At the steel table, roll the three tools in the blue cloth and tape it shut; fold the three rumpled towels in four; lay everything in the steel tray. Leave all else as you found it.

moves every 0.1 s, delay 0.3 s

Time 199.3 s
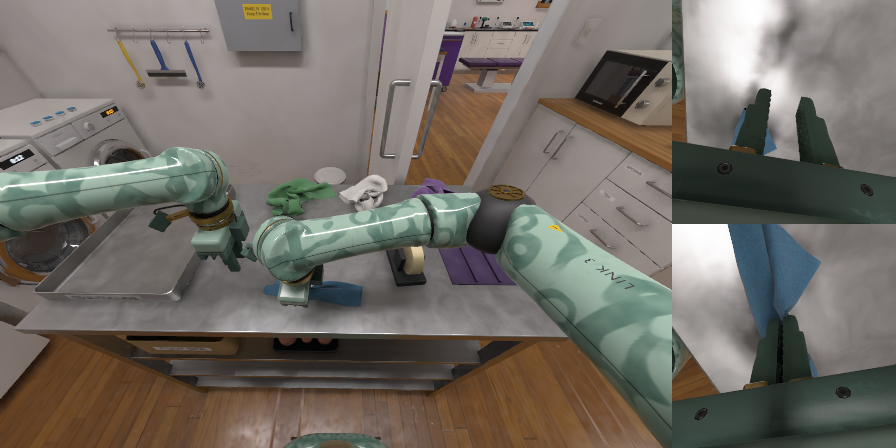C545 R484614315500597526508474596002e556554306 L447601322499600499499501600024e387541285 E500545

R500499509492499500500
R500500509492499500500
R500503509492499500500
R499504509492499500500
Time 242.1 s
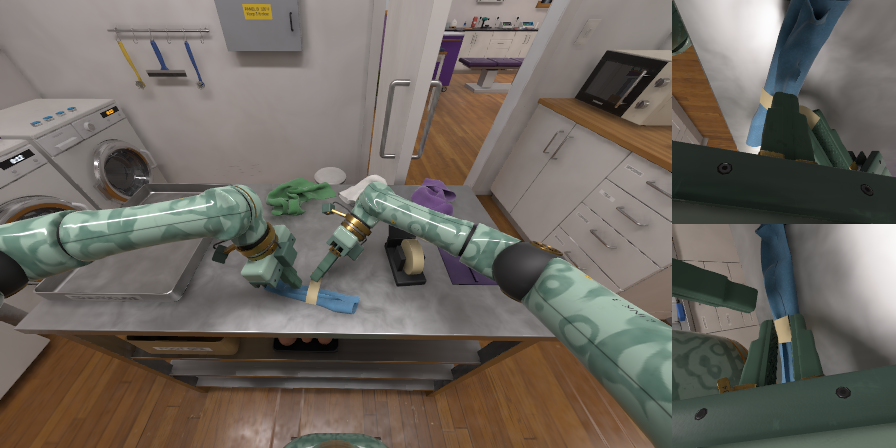C545 R490613319438556445514577563014e575574298 L481609314538593498520495598000e394556288 E500545

L511501496501499492500
L508501497501499494500
L505501498500499496500
hold
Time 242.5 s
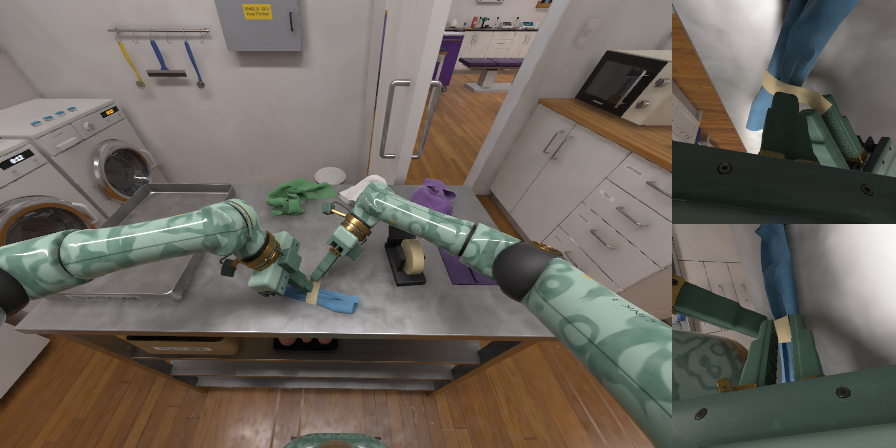C545 R490613319438556445514577563014e575574298 L487610312551586501516490598000e392562285 E500545

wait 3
L501500500
L501501500
L501502499
L502502499501500499500
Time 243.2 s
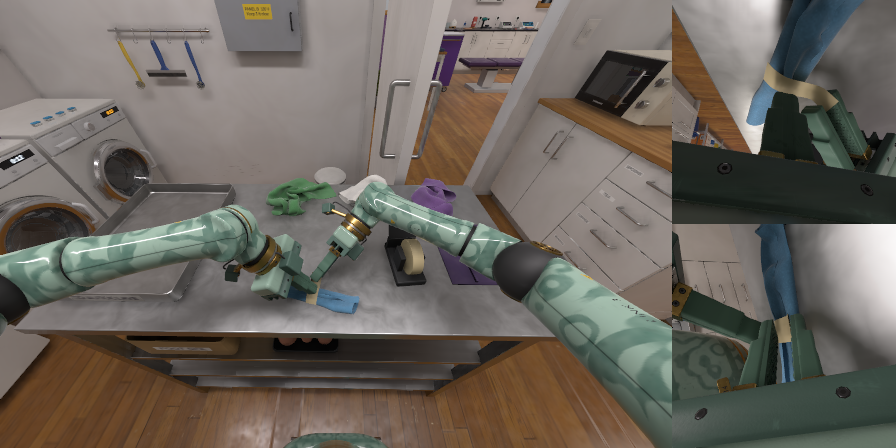C545 R490613319438556445514577563014e575574298 L489610312555583501514489598000e392564284 E500545

L502502499
L501502500
L501503500
L501503500
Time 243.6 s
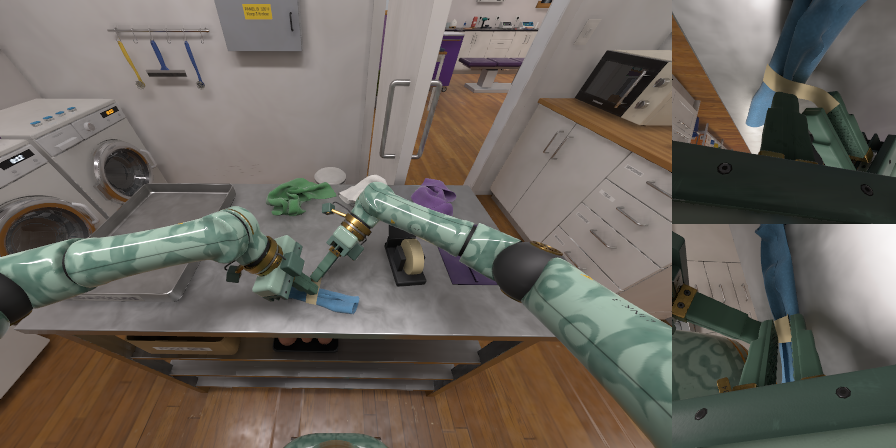C545 R490613319438556445514577563014e575574298 L489611312556583502514488598000e392565284 E500545

L500503499
L500503499
L500502499
L500502499
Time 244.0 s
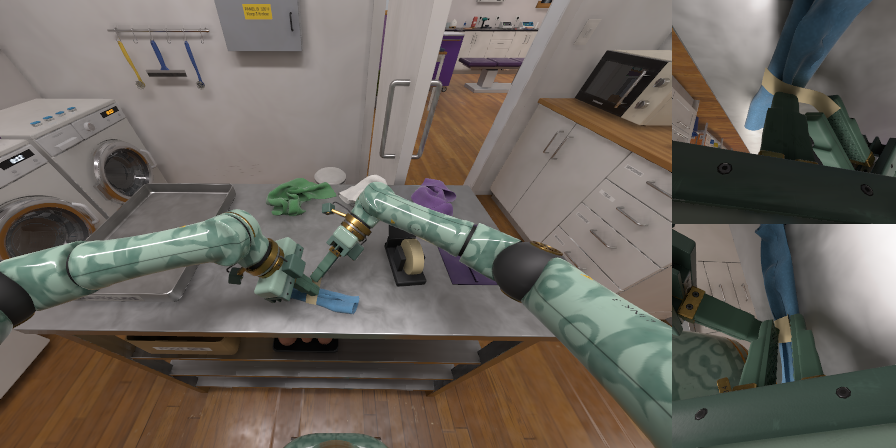C545 R490613319438556445514577563014e575574298 L490612312556583502514488598000e392566283 E500545

L500503499
L500504499
L500504499
L500503500
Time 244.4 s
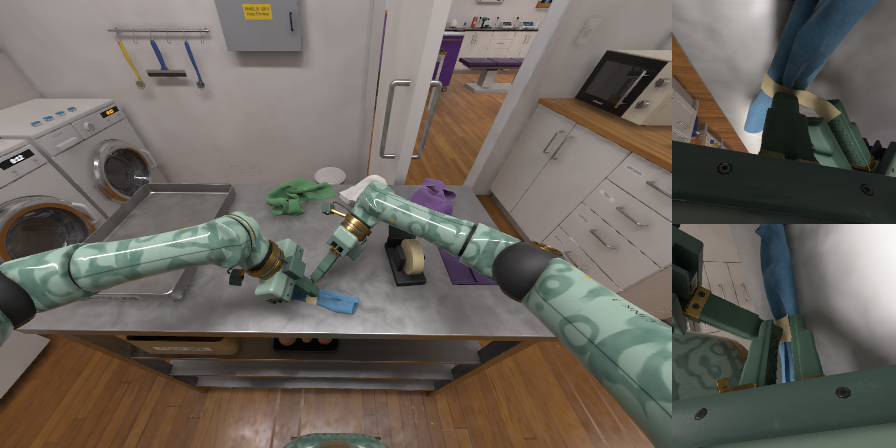C545 R490613319438556445514577563014e575574298 L490614312556583502514488598000e392567283 E500545

L500500500
R500500500
hold
hold
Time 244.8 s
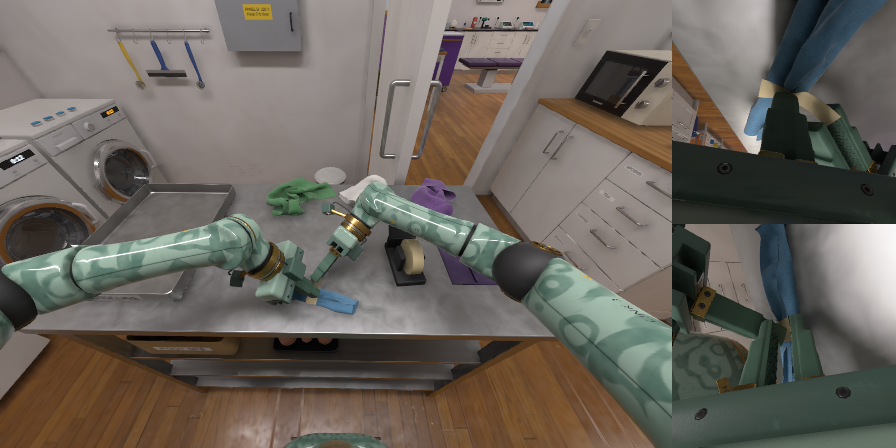C545 R490613319438556445514577563014e575574298 L490615312556583502514488598000e392567283 E500545

hold
hold
hold
hold
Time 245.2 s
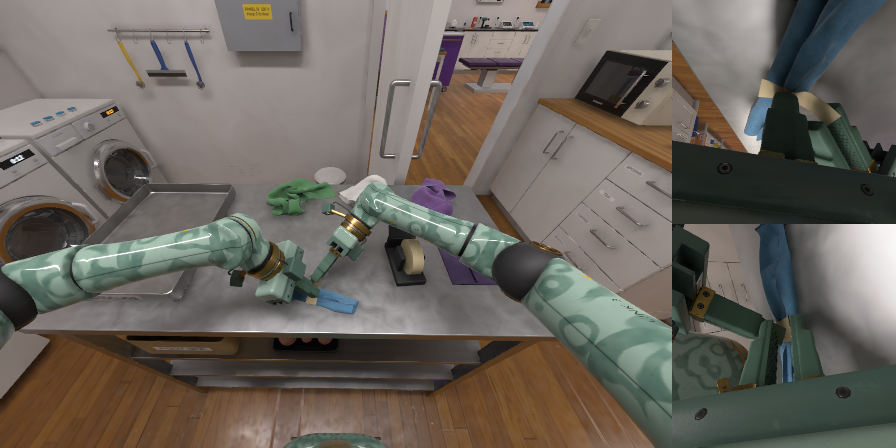C545 R490613319438556445514577563014e575574298 L490614312556583502514488598000e392567283 E500545

L500502500
hold
L500502499
L500503500
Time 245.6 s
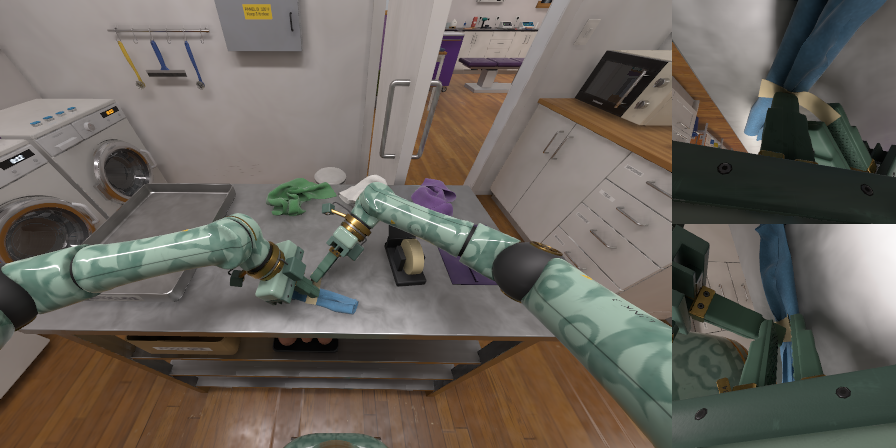C545 R490613319438556445514577563014e575574298 L490614312556583502514488598000e392567283 E500545

hold
hold
hold
hold
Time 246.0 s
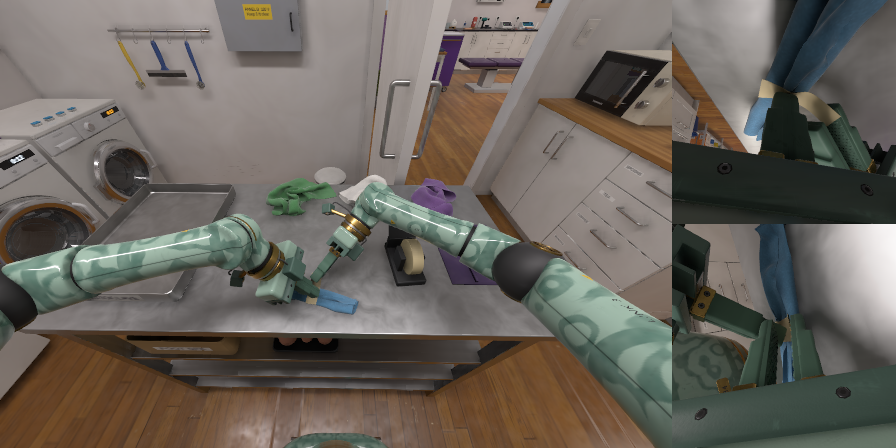C545 R490613319438556445514577563014e575574298 L490615312556583502514488598000e392567283 E500545

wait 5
R501499500
R501498501
R502497502
R503497503
R504497504
R504497504500500500503
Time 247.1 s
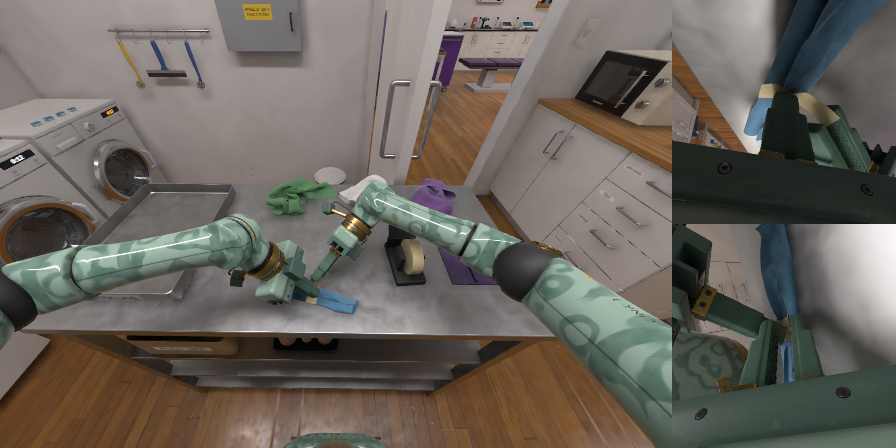C545 R490612319438556445514577563014e575574298 L490615312556583502514488598000e392567283 E500545

R503497504500500500503
R503497503
R503497503
R504497503
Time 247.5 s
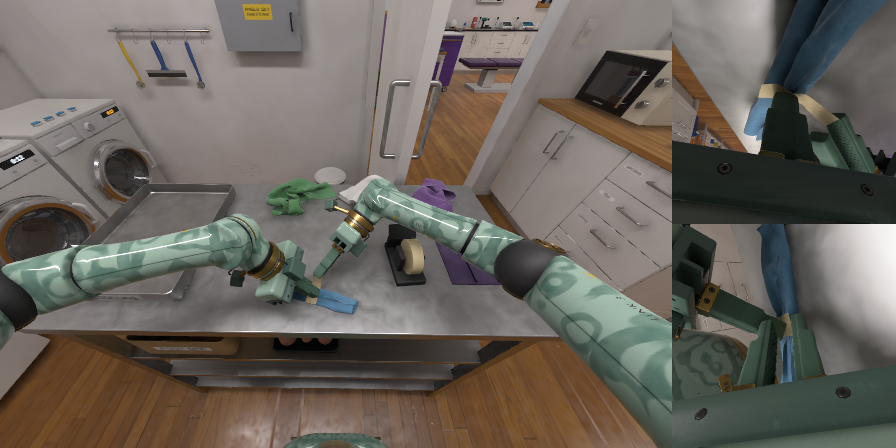C545 R491611320438556445514577563017e576573299 L490615312556583502514488598000e392567283 E500545

R503497503
R503497503
R503497503
R503497503
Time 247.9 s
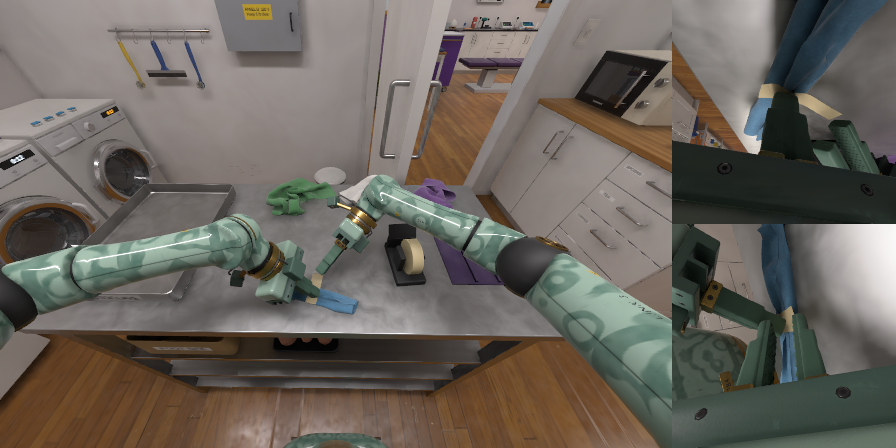C545 R493610322438556445514577563017e576572299 L490615312556583502514488598000e392567283 E500545

R503497503
R503497503
R503497503
R504497503
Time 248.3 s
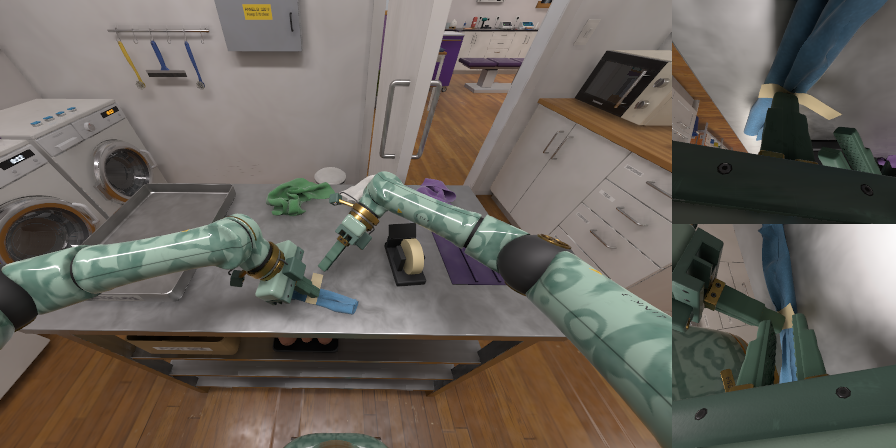C545 R494609323438556445514577563017e576571299 L490615312556583502514488598000e392567283 E500545

R503498502
R502498502
hold
hold
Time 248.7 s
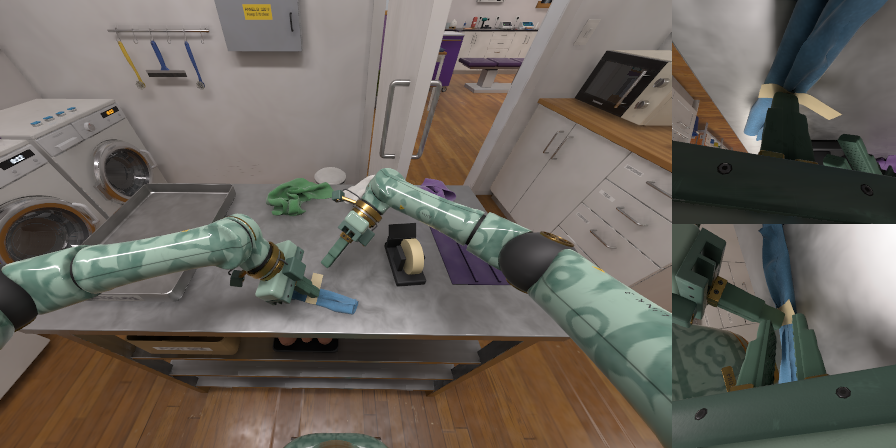C545 R496607325438556446514577563017e577570300 L490615312556583502514488598000e392567283 E500545

hold
R502497501502500500500
R504494502503500499504 L500501499
R507490504506500498500 L500500499
R511486506509500498503 L500498500
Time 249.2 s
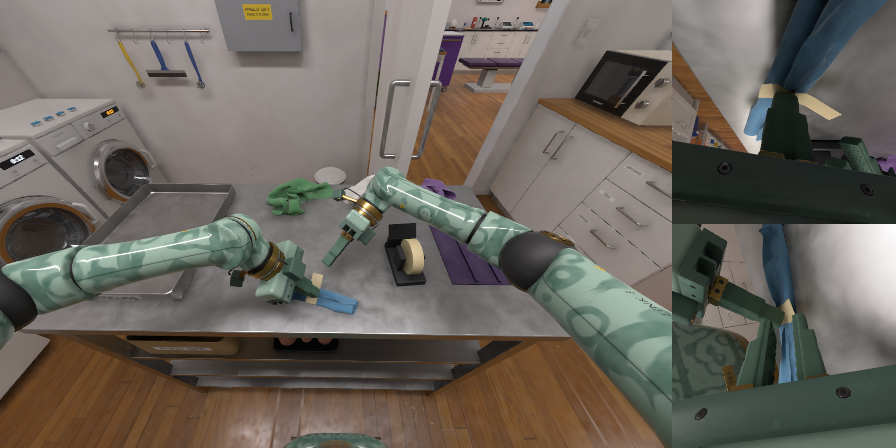C545 R496607325438556445514577563017e577570300 L490615312556583502514488598000e392567283 E500545

R514483506511500498500 L500496500
R516480508513500497503 L500494500500500501500
R516479508513500497500 L500494500
R516479508513500497503 L500494499
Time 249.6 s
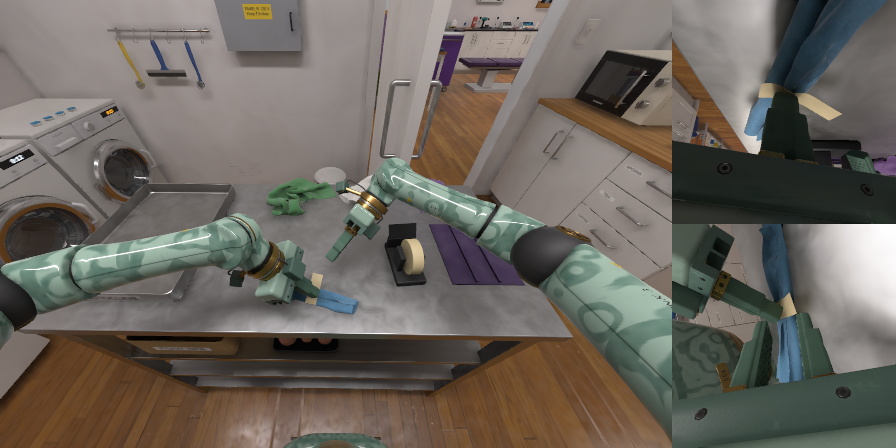C545 R499603327439562451516570569024e581567300 L490614311556583502514488598000e392567283 E500545

R517480508513501496500 L499495499500501501500
R517480508512502495505 L499495500500501502500
R518482508510504493500 L499497500501500504500
R520485507508507492506e514487496 L499498499501500505500
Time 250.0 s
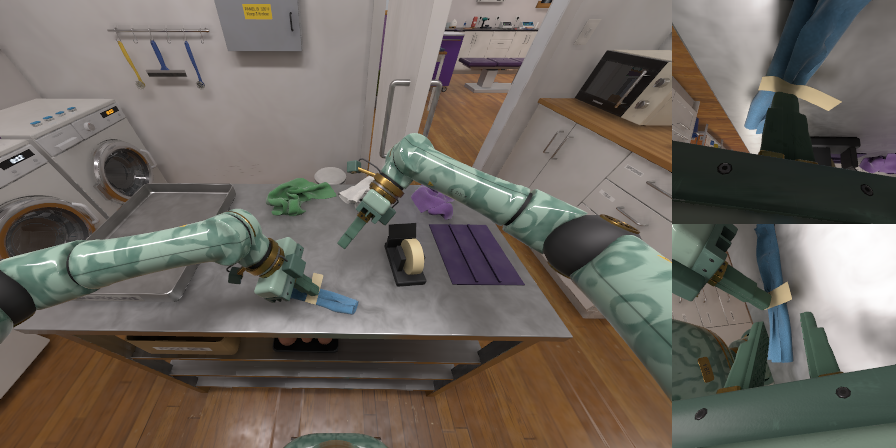C545 R506594331442573465519554582030e590560299 L490612311555583502514488598000e392566284 E500545

R522487506507509491500 L499499499501500507500
R522488505506511490505 L500500499501500508500
R522489505506512490500 L499500499502500509500
R522488505506511490506 L499500499502500509500
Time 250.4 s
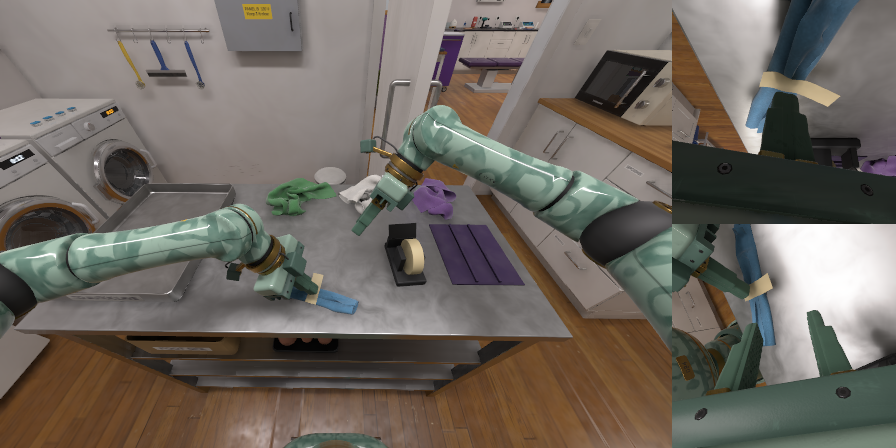C545 R514586335448583481529538588041e597553298 L489611311551586502516488598000e393563286 E500545

R523488505506511489500 L499500499502500509500
R523487505506512489505 L498500499502501509500
R523487505505512489500 L498500499501501508500
R522488505505512490503 L499500500501500508500
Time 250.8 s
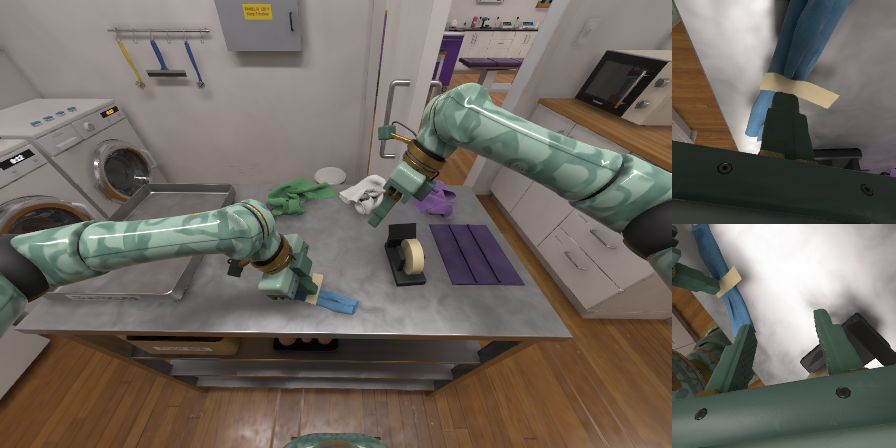C545 R524581337459591498549524584052e603546295 L489611311539592504517488598000e398560290 E500545

R520490505505512491500 L499500499502500509500
R519491504504513492500 L499500499502500509500
R516493503503515494500 L499501499501500508500
R513495502502515496500 L498501499501500508500
